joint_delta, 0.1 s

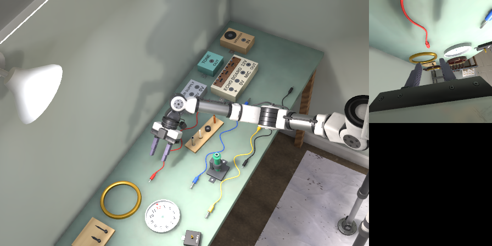R joints 18 60 -41 59 79 -80 123, 932 176 94, 16 74 -66, -98 20 -1, 45. Torso joints 614. Base. Camera 334 1012 1669, 28 -52 -81, -93 -36 -10

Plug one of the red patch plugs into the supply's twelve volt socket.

R481499500474497517485482
